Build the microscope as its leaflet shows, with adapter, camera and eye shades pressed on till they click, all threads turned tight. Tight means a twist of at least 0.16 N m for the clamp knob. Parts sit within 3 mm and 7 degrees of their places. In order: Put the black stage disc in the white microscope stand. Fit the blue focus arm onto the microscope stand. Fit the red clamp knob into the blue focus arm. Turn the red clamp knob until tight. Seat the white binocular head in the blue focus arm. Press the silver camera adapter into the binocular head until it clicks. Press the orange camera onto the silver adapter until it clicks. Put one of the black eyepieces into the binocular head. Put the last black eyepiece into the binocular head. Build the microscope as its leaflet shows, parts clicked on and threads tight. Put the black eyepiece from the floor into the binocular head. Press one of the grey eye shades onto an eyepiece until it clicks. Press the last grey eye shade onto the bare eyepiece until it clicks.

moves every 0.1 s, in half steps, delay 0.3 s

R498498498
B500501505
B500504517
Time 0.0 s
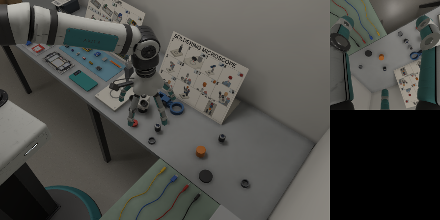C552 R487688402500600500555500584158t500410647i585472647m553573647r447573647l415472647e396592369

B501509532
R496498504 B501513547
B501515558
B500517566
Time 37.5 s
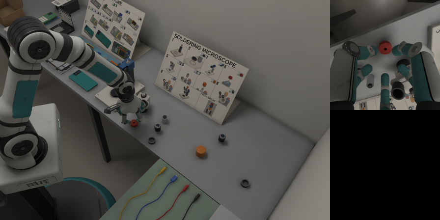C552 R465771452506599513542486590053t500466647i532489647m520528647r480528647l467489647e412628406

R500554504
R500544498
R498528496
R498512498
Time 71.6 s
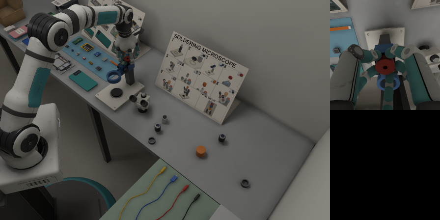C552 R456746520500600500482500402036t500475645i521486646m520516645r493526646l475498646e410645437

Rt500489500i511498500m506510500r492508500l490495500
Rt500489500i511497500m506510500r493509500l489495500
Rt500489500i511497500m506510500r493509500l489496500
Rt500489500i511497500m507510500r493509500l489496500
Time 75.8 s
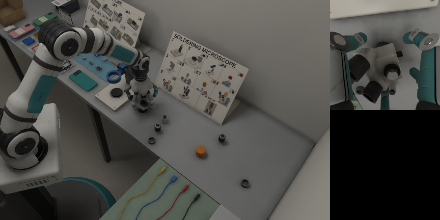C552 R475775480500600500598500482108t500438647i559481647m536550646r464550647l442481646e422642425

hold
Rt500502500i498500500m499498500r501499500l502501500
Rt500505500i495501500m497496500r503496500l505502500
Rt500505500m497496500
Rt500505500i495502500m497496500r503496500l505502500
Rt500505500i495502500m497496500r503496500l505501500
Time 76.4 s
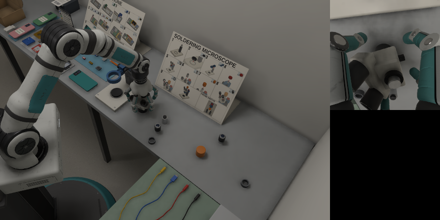C552 R475777480500600500598500482108t500438647i559481647m536550646r464550647l442481646e423644426

Rt500505500i495502500m497496500r503496500l505501500
Rt500505500i495502500m497496500r503496500l505501500
Rt500505500i495502500m497496500r503496500l505502500
Rt500505500i495502500m497496500r503496500l505502500
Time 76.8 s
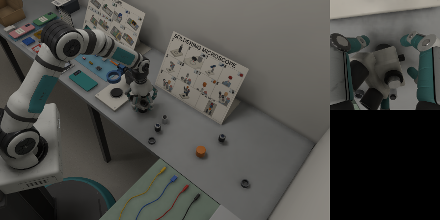C552 R475777480500600500598500482095t500445647i553483647m533545646r467545647l448483646e423644426

Rt500505500i495502500m497496500r503496500l505502500
Rt500505500i495501500m497496500r503496500l505502500
R500498498t500499500i495501500m497496500r503496500l505502500
Ri495501500m497496500r499500500l505501500
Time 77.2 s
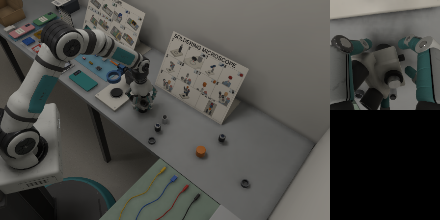C552 R475777480500600500598500482083t500451647i547485647m529540646r470541647l453485647e423644426

Ri495502500m497496500r499500500l505501500
Ri495502500m497496500l505501500
Ri499500500m497496500l500501500
Rt500506499i492502498m495494498r505493498l508503498
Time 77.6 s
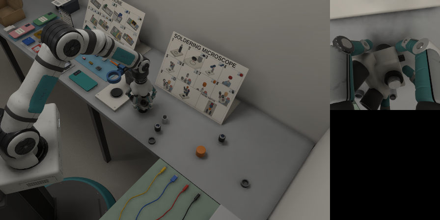C552 R475777480500600500598500482077t500451647i541486647m526536646r472539647l459487647e423644426

Rt500517495i478507491m487482492r515480493l522507491
Rt500526491i466511483m480472484r522470485l535511483
Rt500525491i465510482m479472483r519471486l538512480
Ri467506483m478475483r515474488l538512480
Rt500521493i468504484m477478484
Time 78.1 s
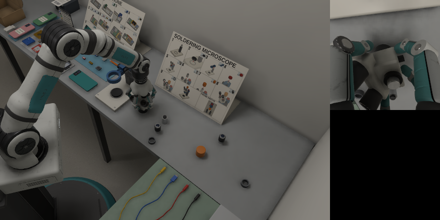C552 R475778480500600500598500482068t500456646i537489646m523531646r475535645l461488647e423644426

R500492498l537511481
R500478498m477479484r514474489
R498460500
R490438505500502500500i468502484m476479484r514473489
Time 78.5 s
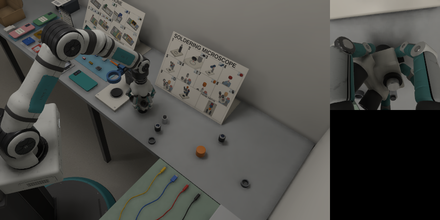C552 R475778480500600500598500482061t500459644i534492645m523526645r478533644l461488646e423644427

R481420509500504500500
R471410516500506500500
R465408521500508500500i468501485m476480485
R462410525500510500500
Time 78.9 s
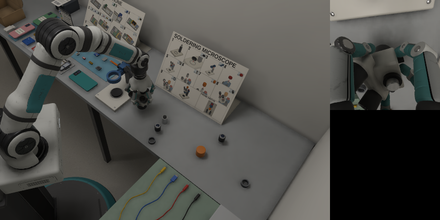C552 R474769481500600500598500481061t500459644i534492645m523527645r477533644l461487646e420641424

R458414527502510500500
R450420530502510500500i468500485m476481485l538512481
R444426532500510500500
R435438539500510500500
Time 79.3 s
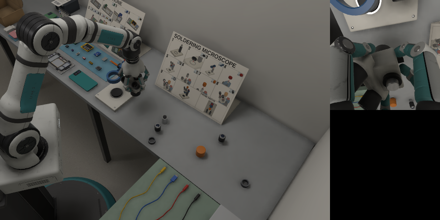C552 R467752485501600501597499476061t500459644i534492645m522527645r477533644l460487646e411633419

R429452541502510500500i468498485m475482485
R427472541502510500500
R433488537500510500500
R456508525
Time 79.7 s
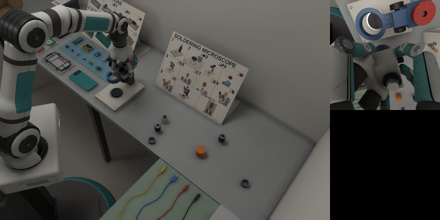C552 R453736494502600502594499467061t500459644i534492645m522527645r477533644l460487646e403628416

R479518510t500521492i468497485m475483485l538513480
R492512501
R498500498i468496485m474484485
hold
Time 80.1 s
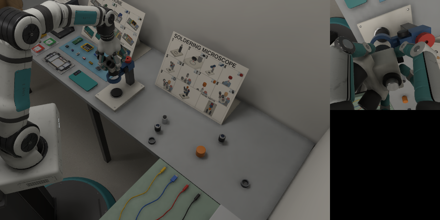C552 R442735501502600502593499462061t500459644i534492645m522527645r477533644l460487646e398628418

hold
R498496498
R496500500498500498500i468495486m474485486
R494504502
R496504500498500498500
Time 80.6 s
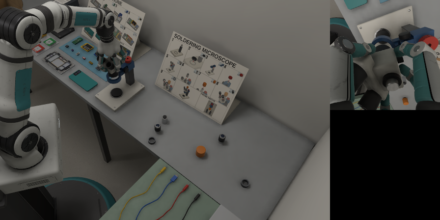C552 R441738502502600502593499462061t500460644i534491645m522527645r477533644l460487646e398628419

R498504498
R498506496i469494486m473486486
R498506496
R500504498
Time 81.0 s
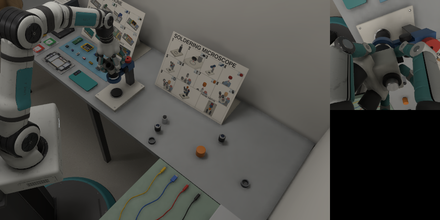C552 R440740502503600500593497462061t500460644i533491645m522527645r476533644l460487646e398629420

R498506498i469493485m473487486r515473488l539513479
R498506498
R498506498
R500506496t500521493i469492486
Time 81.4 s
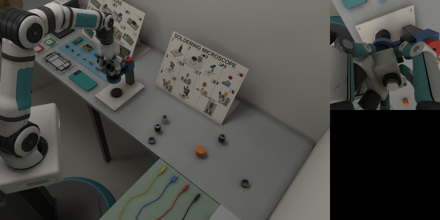C552 R440742502503600500593497462061t500460644i533491645m521527645r476533644l460487646e399630421

R500506496
R498504498
R498504498i469491486m473488486r516473488l539514479
R498506498
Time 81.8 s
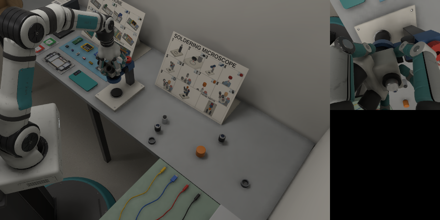C552 R441745502503600500593497462061t500460644i533491645m521527645r476532644l460487646e399630422

R500506496
R498506496
R498506498
R498506498
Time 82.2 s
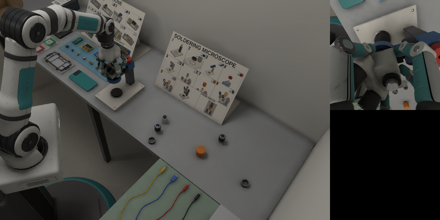C552 R440747502503600500593497462061t500460644i533491645m521527645r476532644l459487646e400631423

R500506498i470491487m472489487
R500504496
R498504496
R498506498
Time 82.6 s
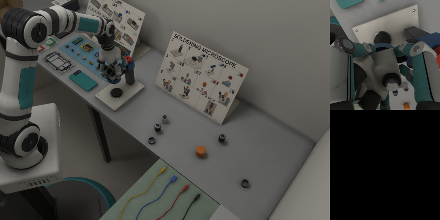C552 R441750502503600500593497462061t500460644i533491645m521527645r476532644l459487646e400632424

R498508498
R498494498
hold
Rt500519494i471490487m472490487r515473489
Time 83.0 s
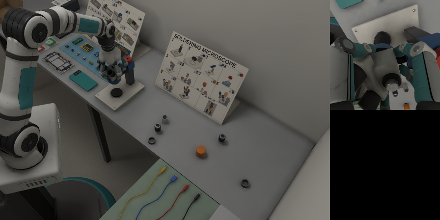C552 R441750502503600501593497462061t500460644i533491645m521528645r476533644l459487646e401632425

hold
hold
Rt500520493r516472488
R498498496t500514496i480494493m482492492r511481493l528510488
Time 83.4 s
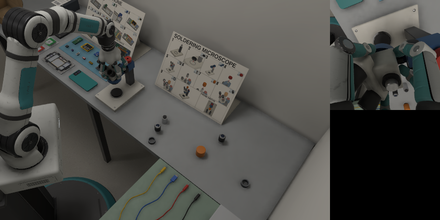C552 R441750502503600501593497462061t500460644i533491645m521528645r476533644l459487646e401632425

Rt500503500i495498499m495498499r503495500l507503499
Rt500499500i500499500m500501500r500500501l500500501
Ri500499500m500501500
R498500498t500500499i500499500r501498499l500500499
Ri500499500m499501500r500498499l500500499
Rt500497500i503498500m501504500r499500499l497499499
Rt500491501i511494500m506511500r496505500l493497500
Rt500485502i520491501m511518501r492510501l490496500
Rt500485502m511515501r489514501l489496501
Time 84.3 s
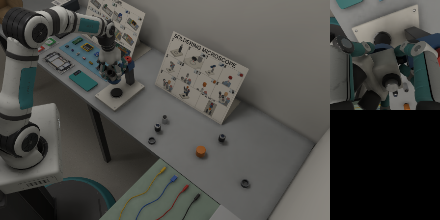C552 R441750502503600501593497462067t500457644i535491645m523529645r474536645l457486646e401632425

Rt500489501i514495501m509512501r492511501l490497500
Ri507498500m510511501r497505500l494498500
Rt500499500m511512501r500501500
Rm512512500
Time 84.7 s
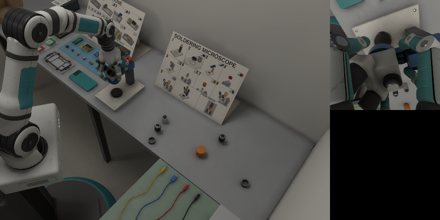C552 R440750502503600500593497462092t500443646i552483646m528541646r467545646l447483646e401632425

R502496500m513512500
R500480498m508505499
R500462496m500498500
R498448496m496495500
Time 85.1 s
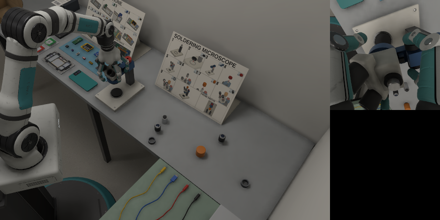C552 R440750502503600500592497462108t500438646i558481646m535552647r464550646l442481646e400632425

R498440496m495494500
R498434496
R498434496
R498434496
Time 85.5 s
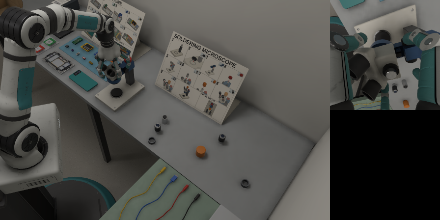C552 R441745502503600500593497462112t500438646i558481646m541555646r464550646l442481646e399630422

R498440496
R498452498
R500468498
R500484498
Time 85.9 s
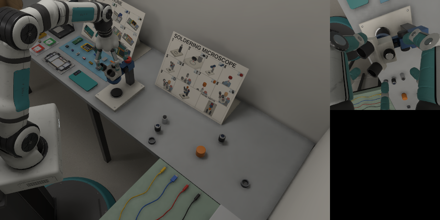C552 R440731502503600500593497462108t500439646i558481646m537550646r464550646l442481646e397627417

hold
hold
hold
hold
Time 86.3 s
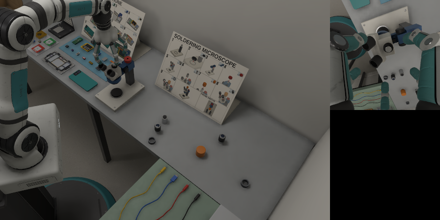C552 R440722502503600500593497462108t500439646i558481646m537550646r464550646l442481646e396626415

R515504489500496500500t500502500i497501500m498498500r502498500l503501500
R535512479500490500500t500506500i494502500m495495500r504495500l506502500
R556522468500482500500t500509500i491503500m494493500r505492500l509503500
R571530459500476500500t500511500i490503500m493491500r506491500l510503500
R581536452500474500500t500511500i489503500m493491500r507491500l511504500
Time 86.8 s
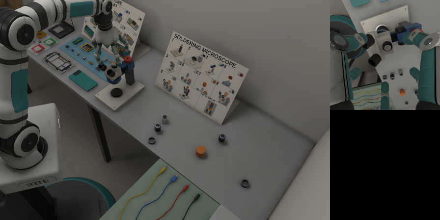C552 R441723501503600500593497463107t500439646i558482646m537549646r464550646l442481646e396626415

R582538448500474500500t500511500i489503500m493491500r507491500l511504500
R578542444500474500500t500511500i489503500m493491500r507491500l511504500
R576542444500474500500t500511500i489504500m494491500r507490500l511503500
R574544442498472500500t500511500i489504500m494491500r507490500l511503500
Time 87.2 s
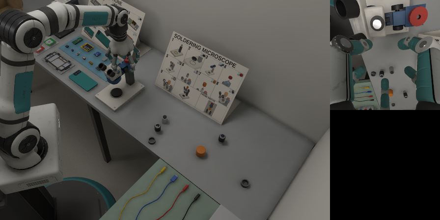C552 R459731492502600501598498482080t500453646i546485646m528539646r472539646l455485646e402627415

R574546442498472500500t500505500i490503500m494491500r506491500l510503500
R572548443500474500500t500505500i495501500m498497500r503496500l505502500
R570548441500474500500t500504500i496501500m497497500r502497500l503501500
R570548441500472500500t500504499i495502498m497497499r503496498l505502498
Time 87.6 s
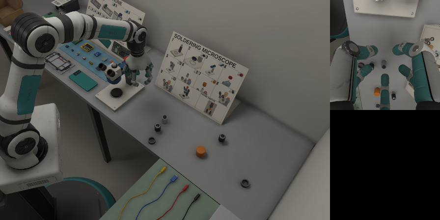C552 R476741480501600500600499502052t500467647i533490647m521528646r480528647l468489647e410630415

R568550443500474500500t500510496i485505494m491487494r510487494l515505494
R562554445500476500500t500500501i500500501m500499500r500500501l500500501
R555556452500478498500t500503499i497501499m498497499r502497499l503501499
R536550467500486498500t500496502i507498503m504505503r495506503l493498503
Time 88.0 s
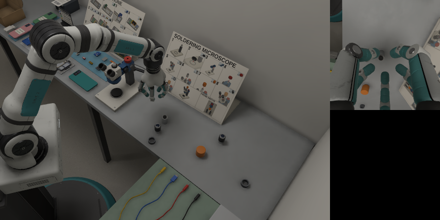C552 R492752468500600501597500523041t500471646i526492646m517524646r484522646l474492646e421635414

R519538483500492500500t500497501
R506520494
R500504496500500498500
hold
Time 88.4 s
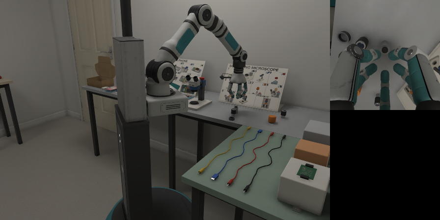C520 R613615630500600500592500539036t500473646i524492646m515521645r485521646l476492646e544493582

hold
R500512500
R498528500
R498542498
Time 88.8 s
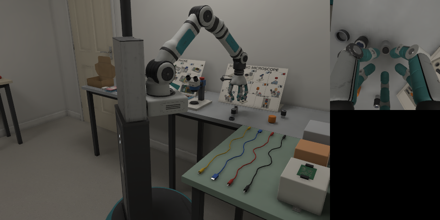C520 R614617630500600500592500540042t500471647i527491647m517523646r483523647l473491647e545494582

R498550498
R498552498
R498548498
R498536498
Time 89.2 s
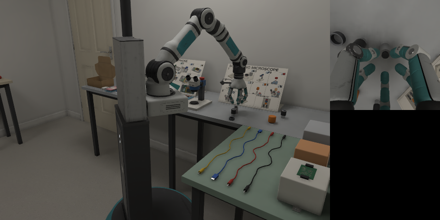C520 R614624630500600500592500540042t500471647i527491647m517523646r483523647l473491647e547497584

R498522498
R500508498
hold
hold
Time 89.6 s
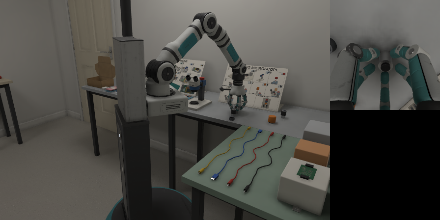C520 R613633630500600500592500540042t500471647i527491647m517523646r483523647l473491647e551502587

R498498498
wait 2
Rt500504500i497501500m498498500r502497500l503501500
Rt500505500i495501500m497497500r503496500l505501500
Rt500505500m497497500r503496500
Rt500505500i495502500m497496500r504496500l505501500
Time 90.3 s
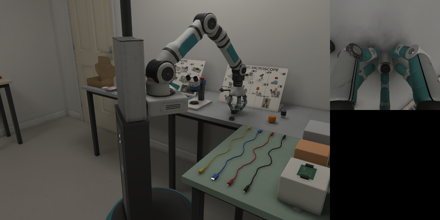C520 R613635630500600500592500540042t500471647i527491647m517523646r483523647l473491647e551503587

Rt500505500i495502500m498496500r503496500l505502500
Rt500505500i495502500m497496500r503495500l505502500
Rt500505500i495502500m497496500r503495500l505502500
Rt500501499i498501499m500499499r501498499l501500499
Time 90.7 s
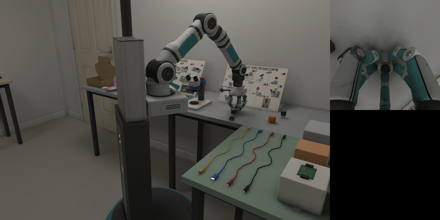C520 R613634630500600500592500540031t500477647i522493647m514520646r486519647l478493647e551503587

Rt500507496i489504494m494491495r507490494l511504494
Rt500514491i479507487m488483488r513482486l520507487
Rt500519488i473509481m484479483r517477481l526509482
Rt500518489i474508482r516478482l525508483
R498488498m485480484r516478483
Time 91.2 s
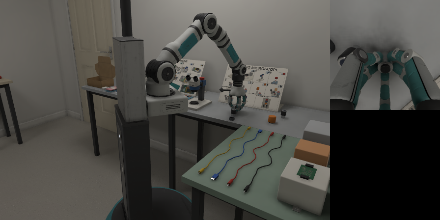C520 R613634630500600500592500540024t500481647i519494647m512517646r488516647l481494647e551503587

R498470498t500517490i475508483m485480485
R488450504500492500500
R471432517500478500500
R449422532500466500500
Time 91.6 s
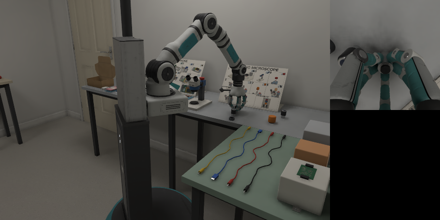C520 R613634630500600500592500540022t500482646i518494646m512516646r489516646l483494646e551503587

R429418544500454500500
R422418551502446500500
R418420553502446500500
R416422553500450500500
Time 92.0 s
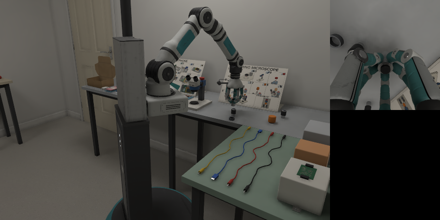C520 R607621634500600500585500553022t500482646i518494646m512516646r489516646l483494646e543495585

R414424555500454500500
R414426555500458500500
R414426555500464500500
R414426557502470500500
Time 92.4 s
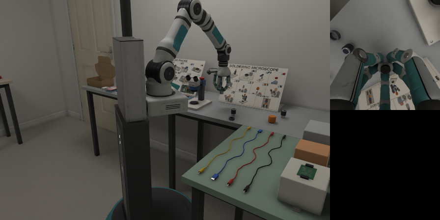C520 R590603646501600501557499582022t500482646i518494646m512516646r489516646l483494646e529485584

R412428557502472500500
R416438555500476500500
R424450550500478500500
R441472538500482502500
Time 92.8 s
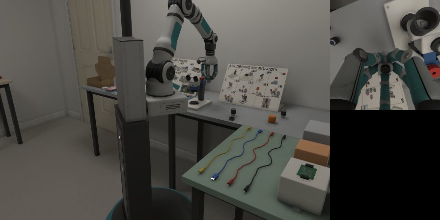C520 R571587659502600502532498595022t500482646i518494646m512516646r489516646l483494646e518479582

R461498523500490502500
R480510511500496500500l524507484
R492506502502498500500
hold
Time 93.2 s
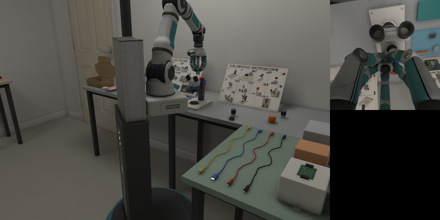C520 R554577670502600502515498599022t500482646i518494646m512516646r489516646l483494646e511478583

hold
hold
R500500498t500525484i465512472m479472474r522469471l535510473
R500504498502500500500t500530478i459514463m475467465r525465462l540512464
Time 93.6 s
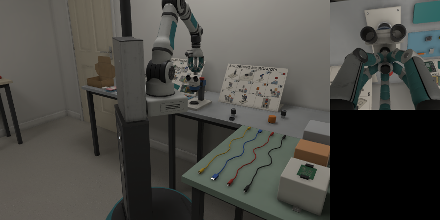C520 R552579671501600502513498599022t500482646i518494646m512516646r489515646l483494646e511478584

R500506498504500500500t500531477i459514461m475467464r525465461l540512463
R500508498
R500508498
R500510498
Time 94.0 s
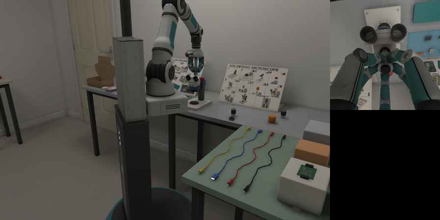C520 R552580672501600503513497599021t500482645i518494646m511515645r489515646l483494645e511478584

R498508498
R498508496
R500510498
R500514498
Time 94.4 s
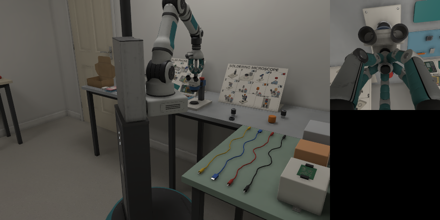C520 R552582672501600504513496599021t500483645i517495646m511515645r489515646l483494645e511479584

R500518498
R500520498
R500524498
R500522498i459513463m476466465r526465462l540513463
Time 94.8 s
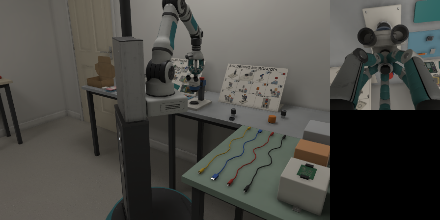C520 R552583672501600504513496599021t500483645i517495645m511516645r489515646l483494645e511479585

R500526498
R500530498
R502500500500500500500
R502498500
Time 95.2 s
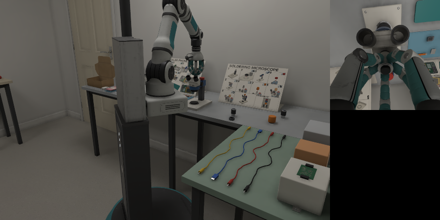C520 R552584672502600504513495599021t500483645i517495645m511515645r489515646l483495645e511479585

hold
R500500498
hold
hold
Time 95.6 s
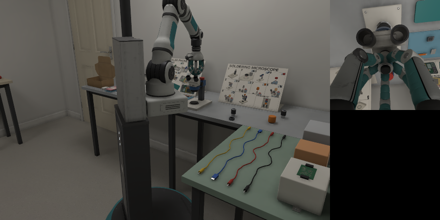C520 R552584672502600504514496599021t500483645i517494646m512515645r489515646l483495645e511479585

R500498498
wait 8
Rt500517490i476508484m485480485r515479484l523507484
R500500498500500500500t500500499i499500500m500499500r500499500l501500500
Rt500499500i501500500m500501500r500501500l499500500
hold
Rt500500499m500500499r500500499
Ri500500499m500500499r500500499l500500499
Rt500496500i504499500m502503500r497504500l496499500
